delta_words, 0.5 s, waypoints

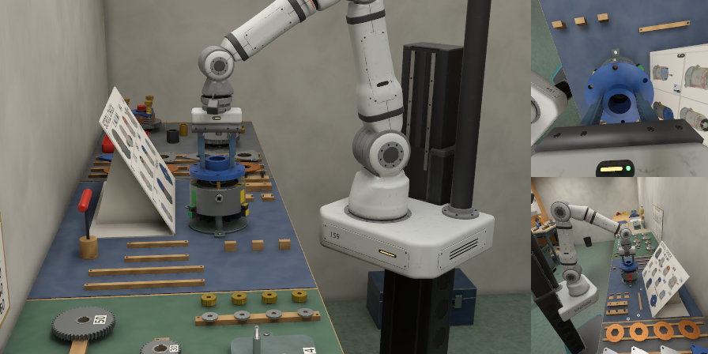R -107 460 1615, 0 100 0, -100 0 -7, 56. Base. Camera 611, 0 29 96, 100 -1 0

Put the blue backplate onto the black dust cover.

R down 8 tipaway 0 close 10
